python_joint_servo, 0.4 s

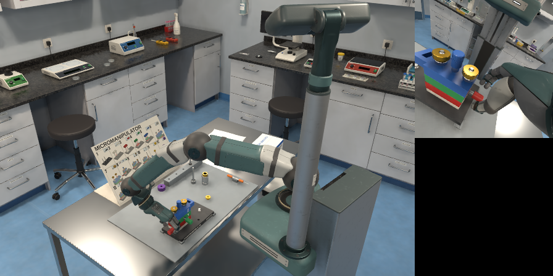R joints -31 76 59 88 -155, 481 218 76, 0 -29 -96, -98 -19 6, 45, tips 15 17 124, 23 77 125, 6 77 125. Torso joints 840. Base. Camera -471 874 1125, 65 -58 -49, -67 -74 0
arm.servo_j([-0.536, 1.324, 1.037, 1.533, -2.712])
arm.gripper.move(0.045)
arm.move_thumb(0.015, 0.017, 0.124)
arm.move_index(0.023, 0.077, 0.125)
arm.move_middle(0.006, 0.077, 0.125)
torso.move(0.840)
base.move(0.000, 0.000, 0.000)

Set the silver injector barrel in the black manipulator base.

arm.servo_j([-0.480, 1.034, 1.280, 1.453, -2.464])
